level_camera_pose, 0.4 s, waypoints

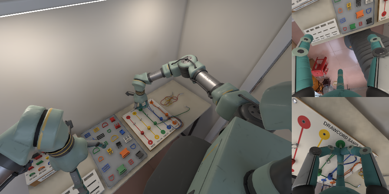R -39 735 591, 0 100 0, 72 0 70, 0, tips 0 -7 134, 7 5 134, -7 4 134. L -207 467 135, 0 100 0, 62 0 78, 142, tips 0 82 147, 71 -41 147, -71 -41 147. Base. Camera 1537, 0 73 69, 100 1 0
R490684398500600500572500570000t500500500i500500500m500500500 L448617284500600500562500578142t500500500i500500500m500500500 B500500500

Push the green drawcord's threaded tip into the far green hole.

R490683398500600500571500570000t500505497i493495495m506496496
